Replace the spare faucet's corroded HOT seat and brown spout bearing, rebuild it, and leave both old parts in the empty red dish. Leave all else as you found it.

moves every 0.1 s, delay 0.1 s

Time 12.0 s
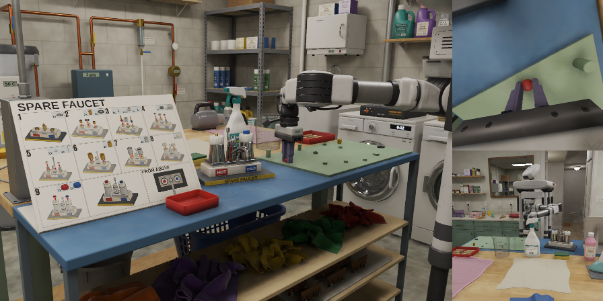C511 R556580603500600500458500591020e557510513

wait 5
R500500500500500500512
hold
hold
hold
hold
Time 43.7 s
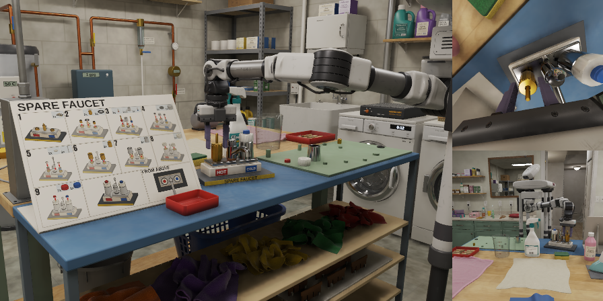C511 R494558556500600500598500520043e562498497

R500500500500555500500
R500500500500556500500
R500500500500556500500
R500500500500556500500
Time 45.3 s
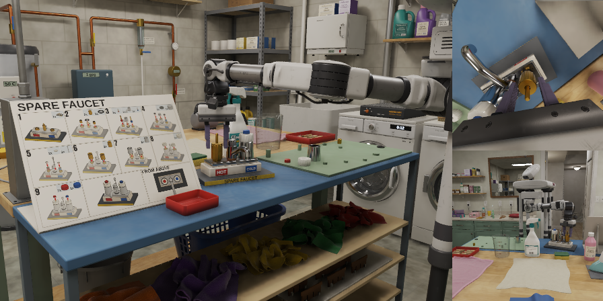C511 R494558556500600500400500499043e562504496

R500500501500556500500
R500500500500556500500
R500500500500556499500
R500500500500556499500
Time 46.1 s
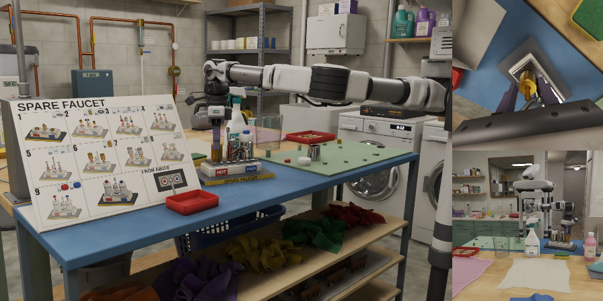C511 R494558556500600500511500599043e561505496

R500500500500522500460
R500500500500509500460
R500500500500502500460
R500500500500500500464
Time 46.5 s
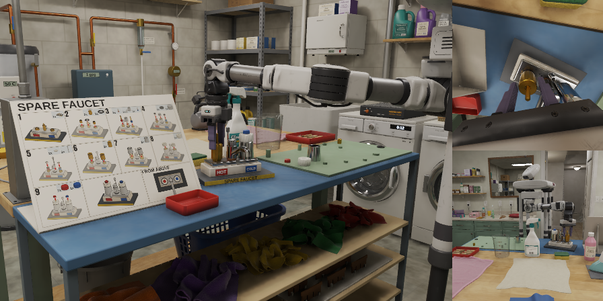C511 R494558556500600500547500588036e561506496

hold
hold
R500500500500490500500
R500500500500473500500
R500500500500459500500
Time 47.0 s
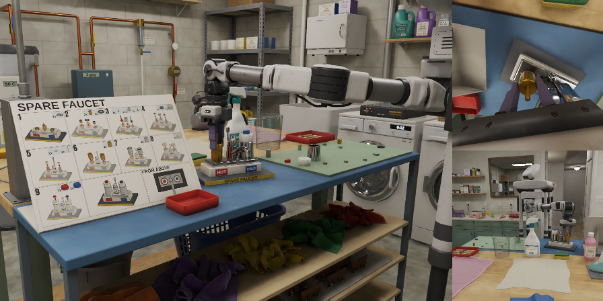C511 R494558556500600500542500591034e561506496

R500500500500450500500
R500500500500446500500e499502501
R500500500500444500500
R500500500500444500500
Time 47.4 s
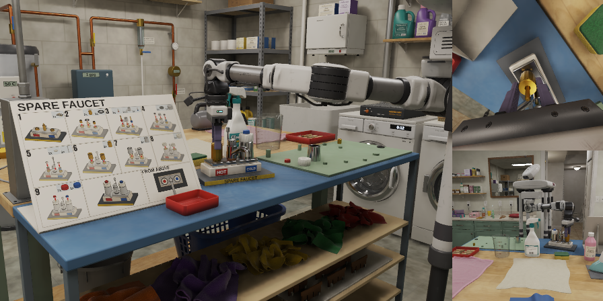C511 R494558556500600500473500596034e561506496

R500500500500444500500
R500500500500444500500
R500500500500444500500
R500500500499444500500
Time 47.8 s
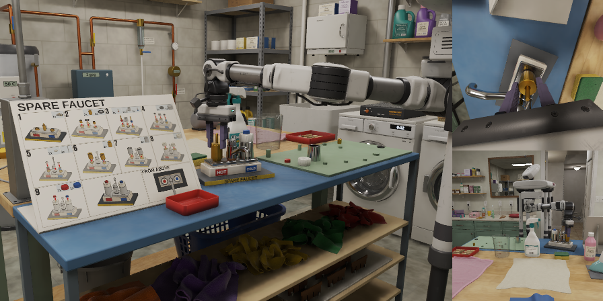C511 R494558556500600500410500543034e562505496

R500500500499444500500
R500500500500444500500
R499500500500444501500
R499500500499444500500
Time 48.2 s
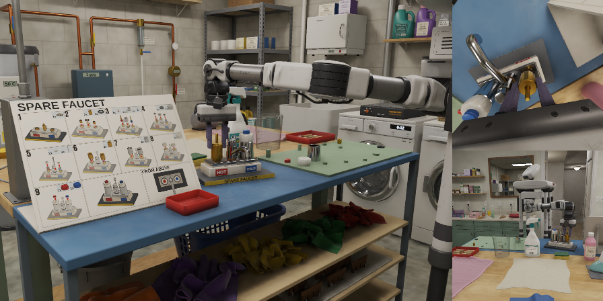C511 R494558556500600500408500461034e562503496

R499500500500443500500
R499500500499443501500
R499500500499444501500
R499500500499444501500e500500500
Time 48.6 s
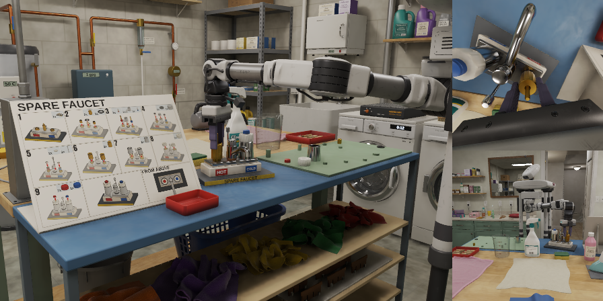C511 R494558556501600500468500405035e562502496

R499500500499444501500
R499500500499444501500
R499500500499444500500
R499500500499444500500
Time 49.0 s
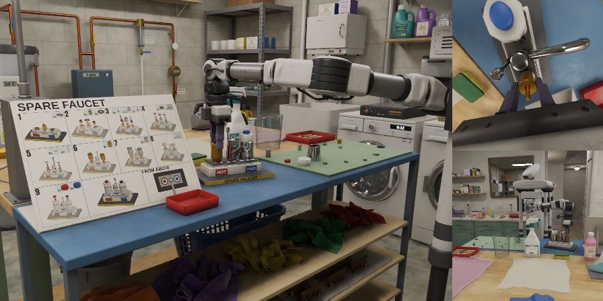C511 R494558556500600500550500413034e562501496

R499500500499444500500
R499500500499444500500
R500501500499444500500
R500501500499451500500
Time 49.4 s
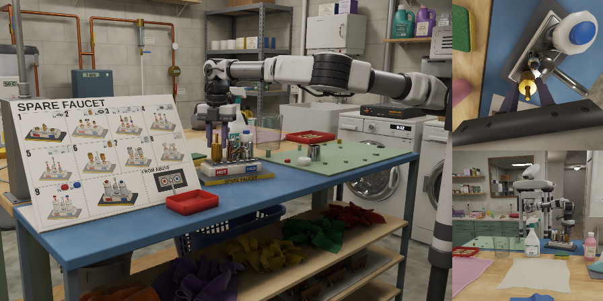C511 R494558557500600500598500479034e562499496

R500501499499463500500
R500501499500477500500
R500501499500490500500
hold
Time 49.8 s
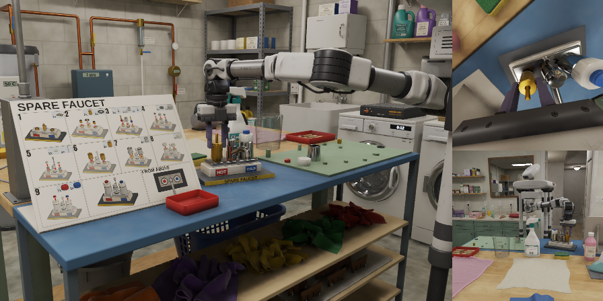C511 R494558556500600500593500536034e563497497

R500501500
hold
R500501500500501500510
R500501500500501500509
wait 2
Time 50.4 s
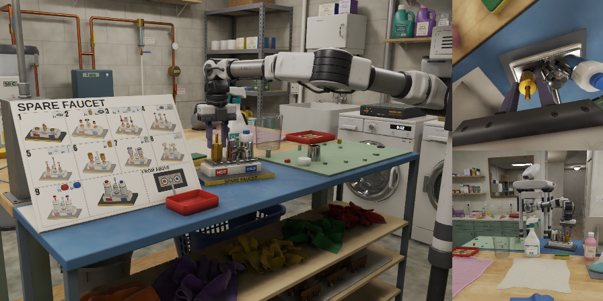C511 R494558556500600500593500537037e563497497

hold
hold
R500499500500509500500
R500499500500527500500
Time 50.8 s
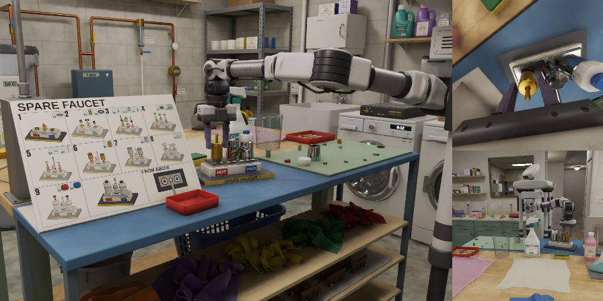C511 R494558556500600500593500536043e562497497

R500500500500542500500
R500500499500551500500
R500500499500556500500
R500501500500557500500
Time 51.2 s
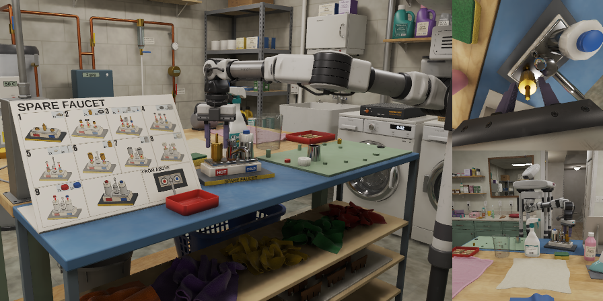C511 R494558556500600500596500471043e562498496

R500501501500557500500
R500500500500557500500
R500499500500558500500
R500500500500558500500
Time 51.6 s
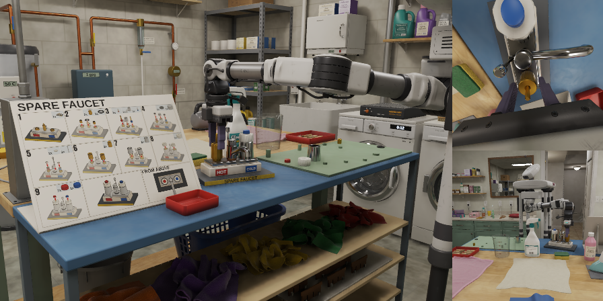C511 R494558556500600500540500409043e562500496

R499500500500557500500
R499500500500557500500
R500500500500550500500
R501500500500538500500
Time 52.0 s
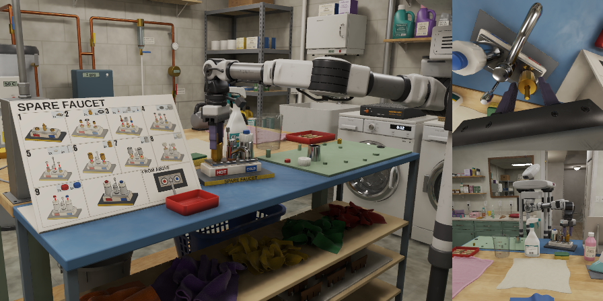C511 R493558556500600500458500409043e562502496

R500500500500523500460
R500500500500509500460
R500500500500502500460
R500500500500500500461
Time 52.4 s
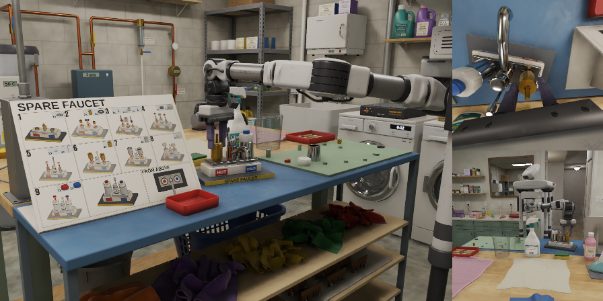C511 R494558556500600500434500425035e562502496

hold
hold
R500500500500491500500
R500500500500474500500
R500499500500459500500
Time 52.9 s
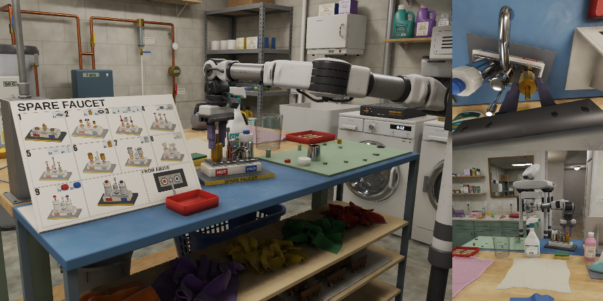C511 R494558556500600500437500422035e562502496

R500499500500451500500
R500499500500447500500e500501500
R500499500500445500500
R500499500500445500500
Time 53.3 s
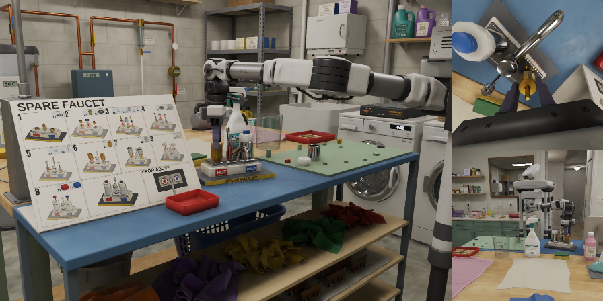C511 R494558556500600500502500400035e562502496

R500498500500445500500
R500498500500445500500
R500498500500445500500
R500498500499445500500
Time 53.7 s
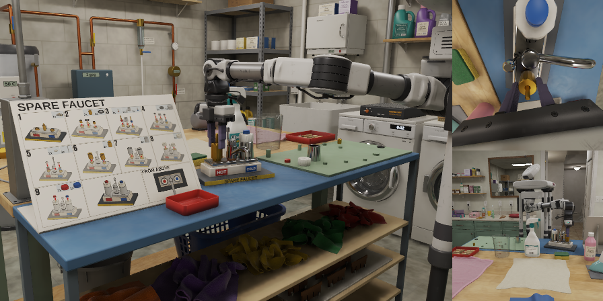C511 R494558556500600500575500434035e562500496

R500498500499445500500
R500497500500448500500
R500497500500455500500
R500500500500469500500
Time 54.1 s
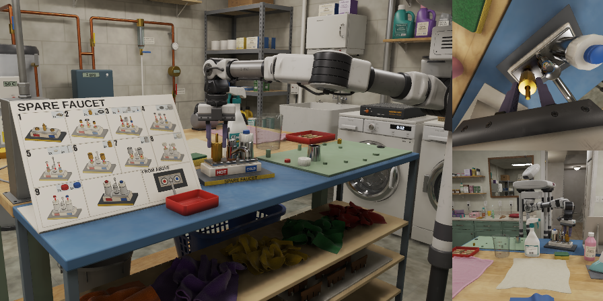C511 R494557556500600500600500509035e562498497

R500501500500486500500
hold
hold
R500492500500500500500
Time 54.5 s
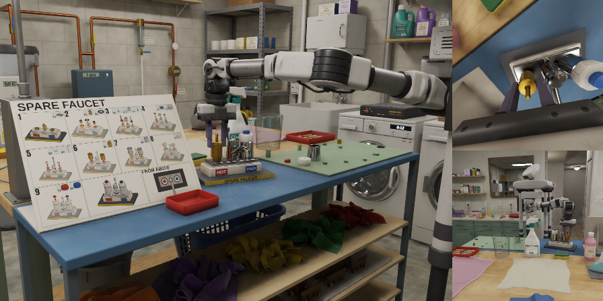C511 R494557556500600500593500537035e563497497

R500482500
R500468500
R500456500
R501448501
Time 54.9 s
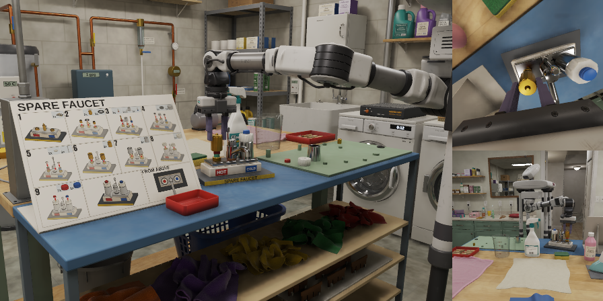C511 R493549556500600500593500537035e563493497

R502449502499504500500
R509466510499518500500
R518485520500533500500
R525501527500545499500
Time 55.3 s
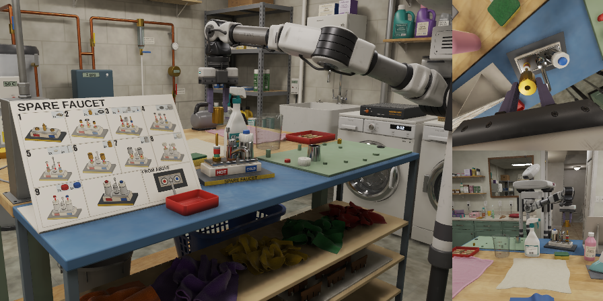C511 R495530558500600500597500526035e565484501

R528508531500552499500
R529511533500554499500
R530511533500555500500
R530511533501555500500e494513506
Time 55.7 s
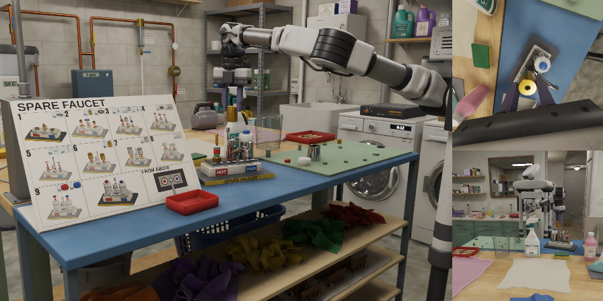C511 R507532571500600499589500454035e564486502

R530511533501555499500
R530512533500555499500
R530512533500555500500
R530511533500555500500
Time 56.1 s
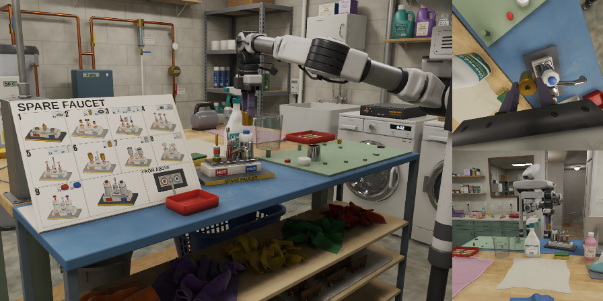C511 R520537586500600500525500403035e562491506

R529511533500555499500
R529511532500555499500
R529513532501555499500
R529516532501554500500
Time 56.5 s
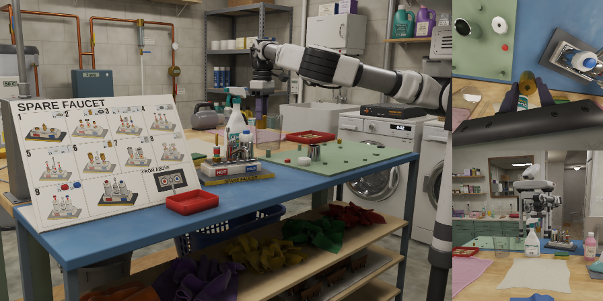C511 R533542600500600499445500417035e559495514

R528518532500553500500
R529520532500553500500
R528520532500552500500
R528520531500552499500
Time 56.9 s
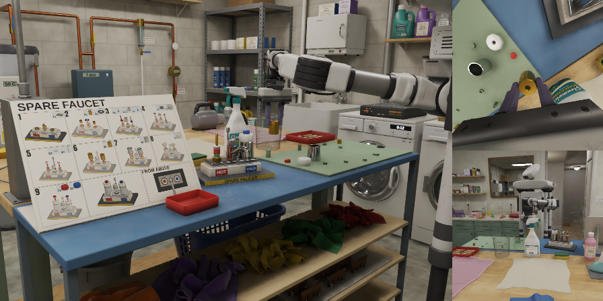C511 R546549614500600500401500483035e558501525

R528520531500552499500
R528521531501552500500
R527521530501551500500
R524524526500544500500e504517526
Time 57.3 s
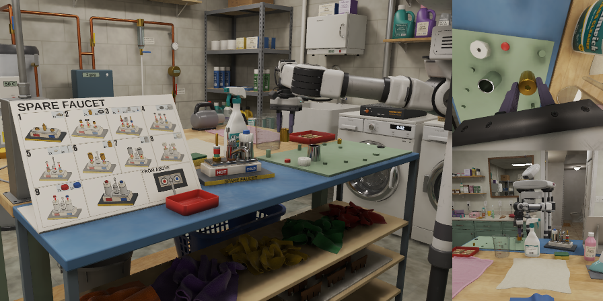C511 R558558628500600500418500558035e558506537

R518526520500534500500
R510524511500519500500
R503519504500507500500
R501512501
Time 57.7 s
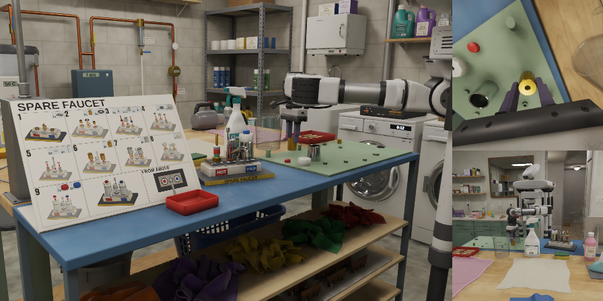C511 R566569637500600500457500590035e560513546

R500506500
hold
hold
R500501500500500500511
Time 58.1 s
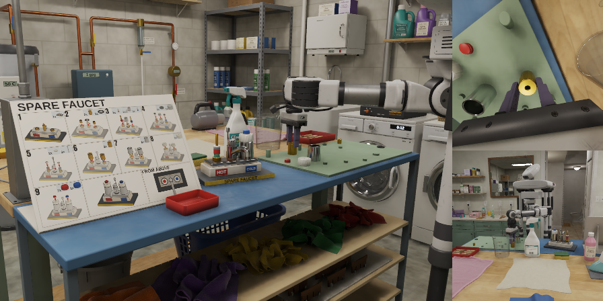C511 R566572637500600500458500591035e560514546

hold
hold
hold
hold
hold
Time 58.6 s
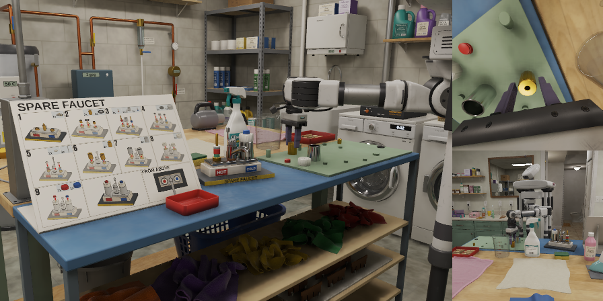C511 R566573637500600500458500591046e560514546

R500496500
R500489500
R499479499
R497467497
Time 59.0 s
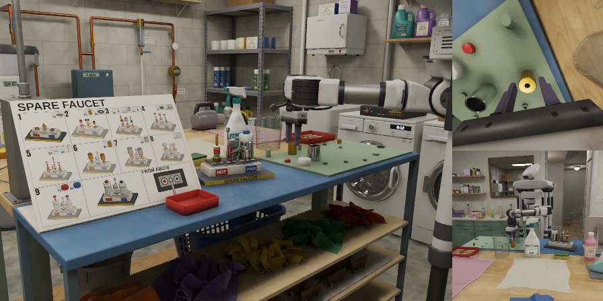C511 R566569637500600500458500591046e560513546

R490465489500500500486
R480474476
R471483467
R466488463
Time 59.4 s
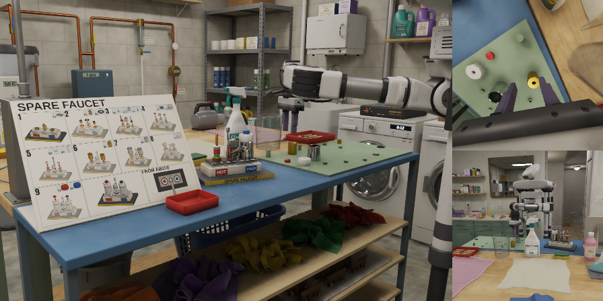C511 R560557630500600500458500591042e559507541

R465490462
R465490461
R465490461
R465490461
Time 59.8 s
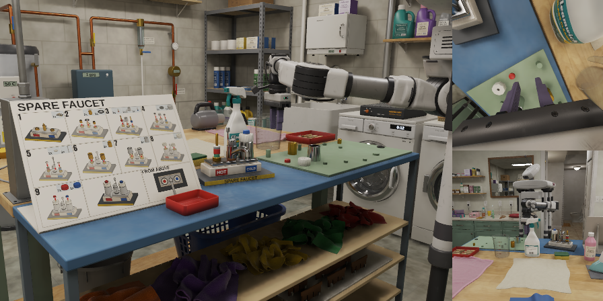C511 R545552613500600500458500591032e557505525

R465490461e502499470
R465489461e502500474
R465490461
R465490462
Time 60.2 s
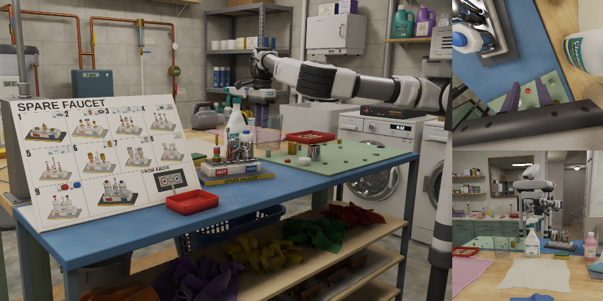C511 R529547596500600500458500591032e558504512

R465490462
R465489461
R465490461
R465490461e505485488
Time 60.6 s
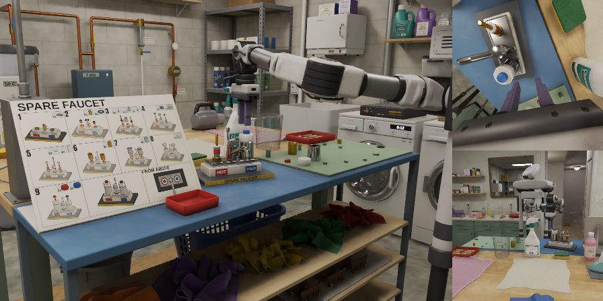C511 R514543579500600500458500591032e560502503

R465492462e505484491
R465494462e503491494
R469506467500500500500
R477523475
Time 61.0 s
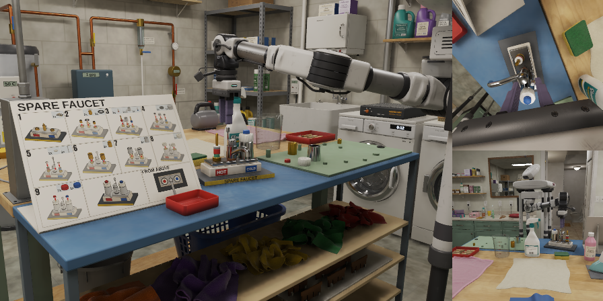C511 R499540562500600500458500591032e562497499

R486537484
R494544493
R498540499
R500528501
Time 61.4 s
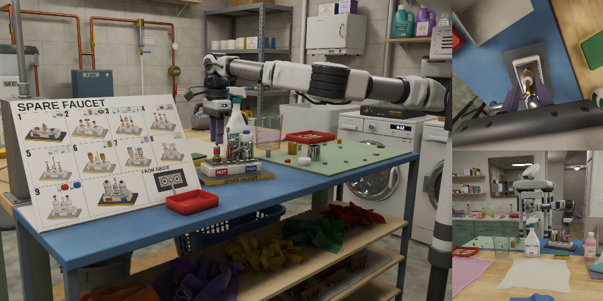C511 R494556556500600500458500591032e561504496

R500515500
R500505500
hold
hold
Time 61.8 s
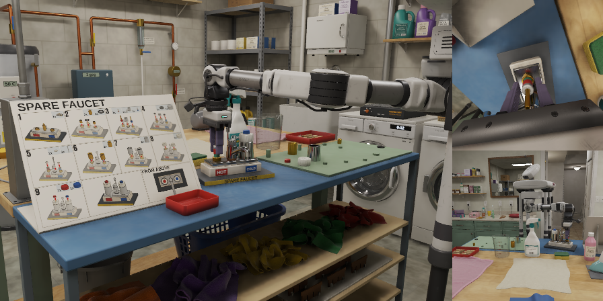C511 R493562556500600500458500591032e561508496

R500500500500500500468
hold
hold
hold
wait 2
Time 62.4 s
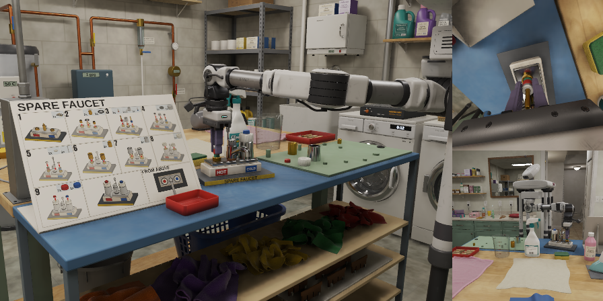C511 R493562556500600500458500591020e561508496

R501496500
R501490500
R502479502
R504466505
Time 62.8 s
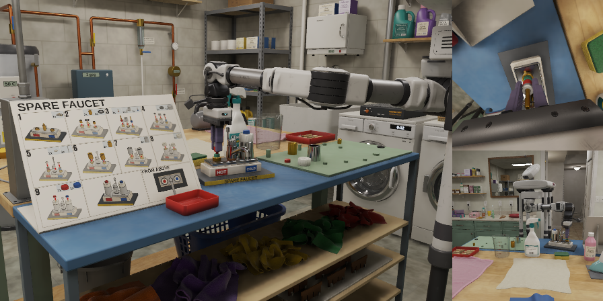C511 R494559556500600500458500591020e561507496

R509457508
R513454511
R520463516
R528480523
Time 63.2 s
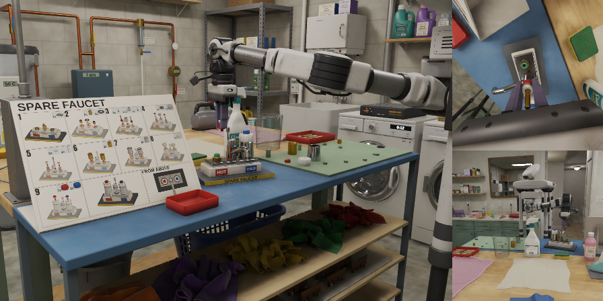C511 R498541561500600500458500591020e562499497

R533496529
R536506532
R538512533
R539514533
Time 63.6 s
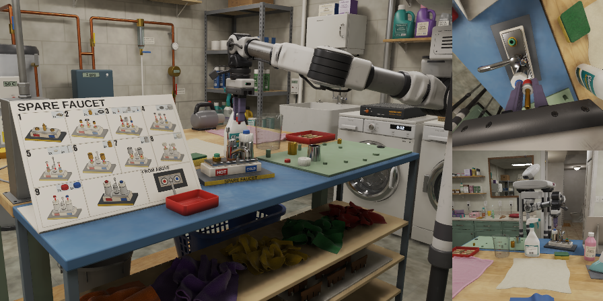C511 R513540573500600500458500591020e562496498

R538514533
R538514533
R538514533
R538514533
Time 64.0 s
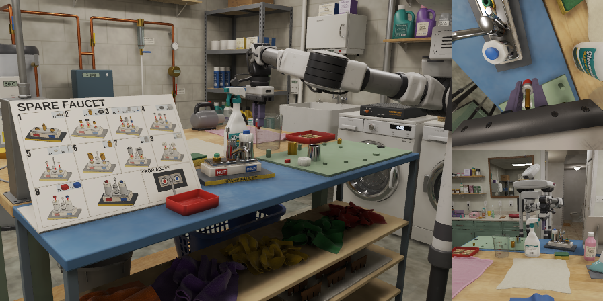C511 R530546588500600500458500591020e561498502

R538514533
R538514533
R538514533
R538514533e496509528
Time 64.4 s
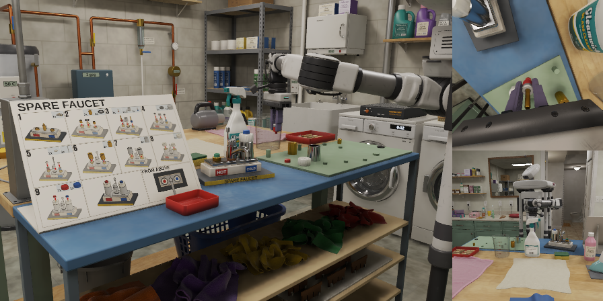C511 R547552603500600500458500591020e559499511

R538514533
R538513533
R538513533
R538514533
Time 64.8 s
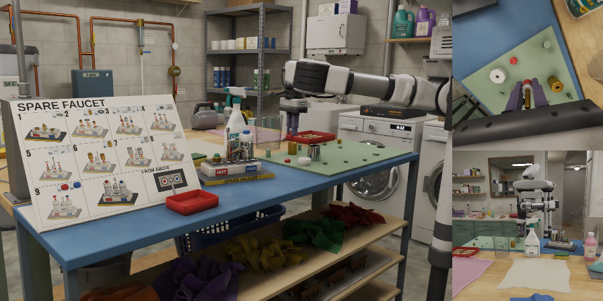C511 R564558617500600500458500591020e558502524

R538514533
R538513533
R536514532
R533515529
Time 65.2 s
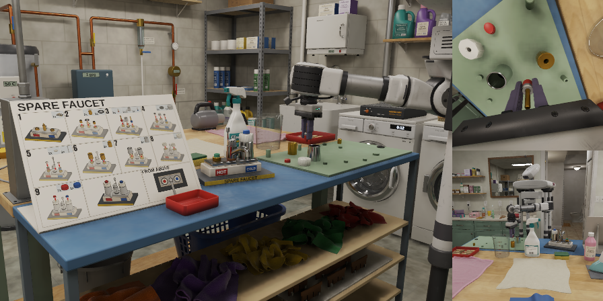C511 R580564632500600500458500591020e559504541

R525514522
R514512512
R506508505
hold
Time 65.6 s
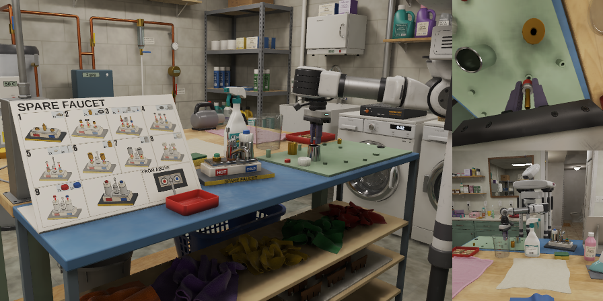C511 R589570640500600500458500591020e562507552

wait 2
R500500500
R499501500
R499503501
R500504501
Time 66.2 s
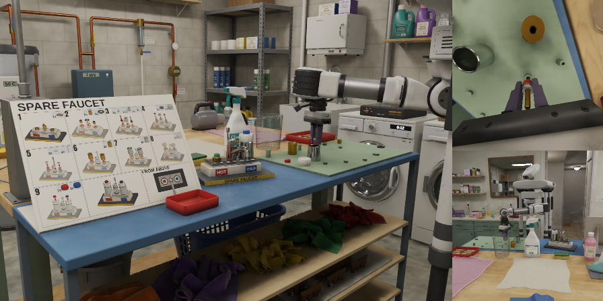C511 R589571640500600500458500591020e562508553

R500505500
R500505500
R500505500
R500505500
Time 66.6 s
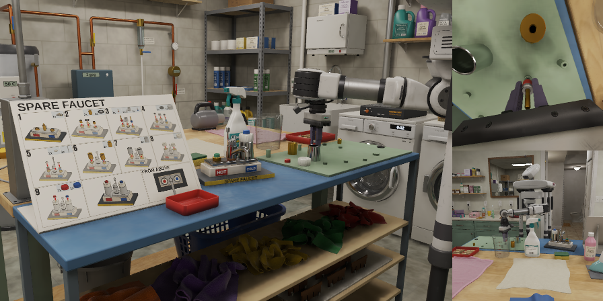C511 R589573640500600500458500591020e562509553

R500505500
R500505500
R500505500
R500505500
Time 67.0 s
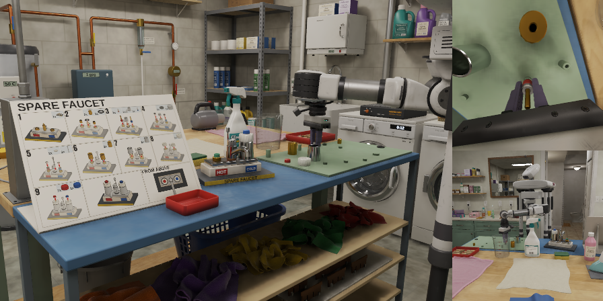C511 R589575640500600500458500591020e562510553

R500504500
R500505500
R500504500
hold
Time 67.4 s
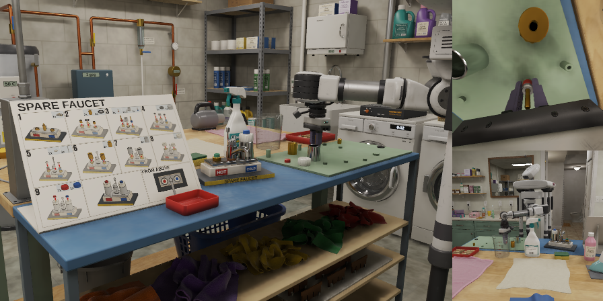C511 R589577640500600500458500591020e562511553

hold
R500501500500500500512
hold
hold
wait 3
